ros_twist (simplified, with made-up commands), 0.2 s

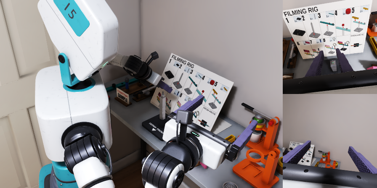R 381 -349 541, 80 59 -7, 58 -81 -11, 128. L 474 306 225, 65 28 -70, 39 -92 -1, 42. Base. Camera 32 -885 976, 22 82 -53, 96 -27 -2

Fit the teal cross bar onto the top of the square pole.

right_twist: {linear: {x: 0.000, y: 0.000, z: 0.000}, angular: {x: 0.00, y: 0.00, z: 0.00}}
right_gripper: {position: 0.128}
left_twist: {linear: {x: 0.087, y: 0.167, z: 0.105}, angular: {x: 0.00, y: -0.03, z: -0.04}}
left_gripper: {position: 0.046}
cmd_vel: {linear: {x: 0.000, y: 0.000}, angular: {z: 0.00}}
